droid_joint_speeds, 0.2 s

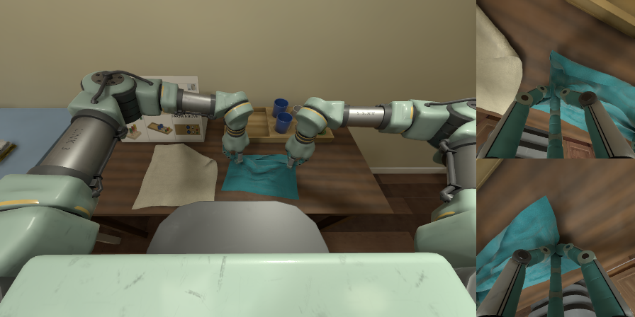R joints 86 45 -102 116 -129 96 21, 433 -214 71, 0 -3 -100, -92 -38 1, 2, tips 0 -9 147, 7 4 147, -8 5 146. L joints 89 13 -104 97 -121 92 20, 462 8 72, 0 3 -100, 79 -61 -1, 2, tips 0 7 147, 7 -5 147, -8 -6 146. Torso joints 372. Base. Head 0 55. Camera 99 -2 595, 56 0 -83, -1 -100 0

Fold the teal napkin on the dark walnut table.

[0.42, 0.03, 0.11, -0.02, 0.30, 0.30, -0.31, 0.94, 0.000, 0.000, 0.000, 0.000, 0.000, 0.000, 0.000, 0.000, 0.000, 0.36, 0.04, 0.15, 0.04, 0.25, 0.24, -0.11, 0.94, 0.000, 0.000, 0.000, 0.000, 0.000, 0.000, 0.000, 0.000, 0.000, 0.000, 0.000, 0.000, 0.00, 0.00, 0.00]
